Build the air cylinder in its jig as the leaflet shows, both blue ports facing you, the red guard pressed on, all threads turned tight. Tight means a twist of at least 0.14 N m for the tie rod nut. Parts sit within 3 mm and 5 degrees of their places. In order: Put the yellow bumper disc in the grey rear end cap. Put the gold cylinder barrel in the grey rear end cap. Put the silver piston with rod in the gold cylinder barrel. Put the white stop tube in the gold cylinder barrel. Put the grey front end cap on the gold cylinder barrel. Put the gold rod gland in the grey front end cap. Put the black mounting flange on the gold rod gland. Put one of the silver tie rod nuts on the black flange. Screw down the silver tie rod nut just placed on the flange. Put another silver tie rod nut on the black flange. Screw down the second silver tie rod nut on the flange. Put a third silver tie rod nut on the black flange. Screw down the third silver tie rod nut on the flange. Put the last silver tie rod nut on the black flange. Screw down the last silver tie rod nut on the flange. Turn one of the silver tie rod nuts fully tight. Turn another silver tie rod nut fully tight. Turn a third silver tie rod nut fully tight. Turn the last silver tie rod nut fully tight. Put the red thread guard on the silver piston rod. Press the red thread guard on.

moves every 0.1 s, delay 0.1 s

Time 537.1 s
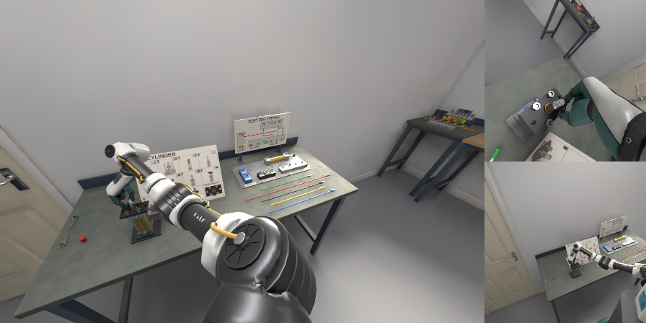C535 R380628367500600500426500433002t514534625i517557626m507545570r490541563l478541556e453588331 E426535

Rt502496500i499505500
Rt500497500i501503500
Rt495499500i506501500
Rt490502500i510498500
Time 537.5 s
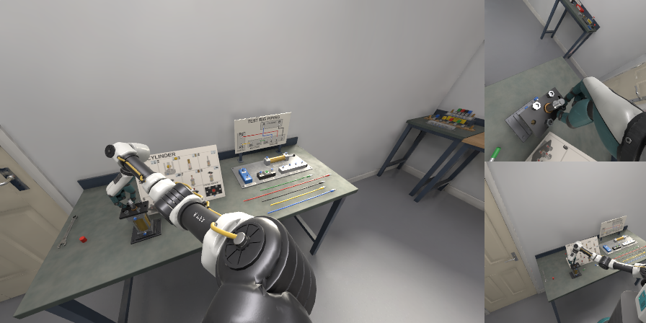C535 R381628367500600500426500433008t515531624i516562626m507545570r490541563l478541556e453588331 E426535

Rt488505500i510495500
Rt493507500i506494500
Rt500509499i500492498
Rt507511499i495489497
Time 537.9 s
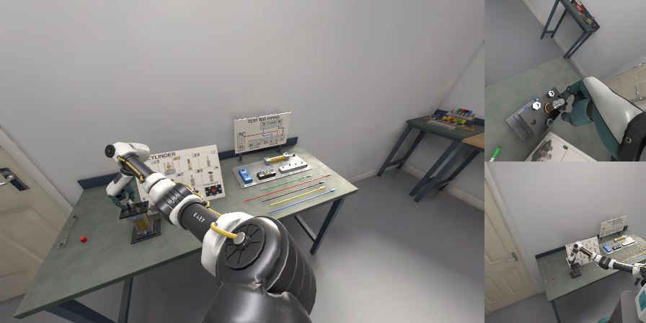C535 R381628367500600500426500433002t504535625i527558626m507545570r490541563l478541556e453588331 E426535

Rt510511498i494488496
Rt511506499i496492498
Rt511506499
Rt511507498i497492497
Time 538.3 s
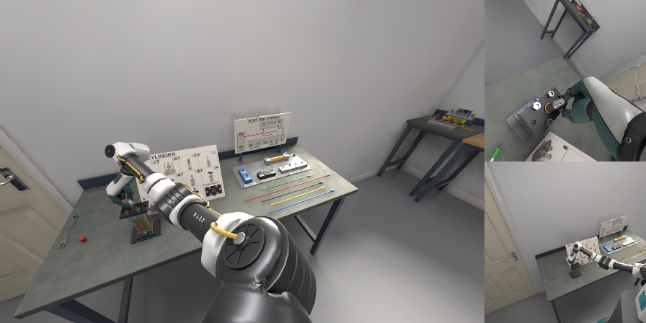C535 R380628367500600500426500433000t507538625i524554626m507545570r490541563l478541556e453587331 E426535

Rt510509497i496491496
R502499498
Rt510511496i496490495
Rt510512496
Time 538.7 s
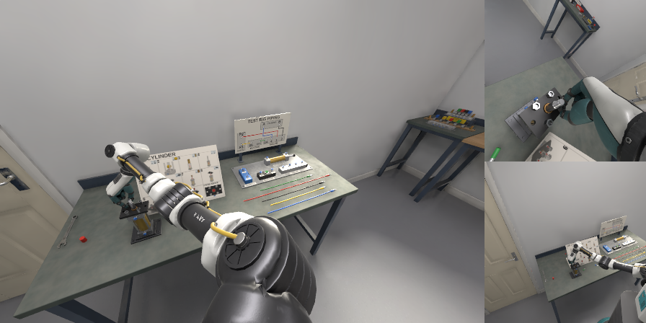C535 R380628367500600500426500433000t509536625i521555626m507545570r490541563l478541556e453588331 E426535

hold
hold
Rt503499500i498502500
Rt503496500i498505500
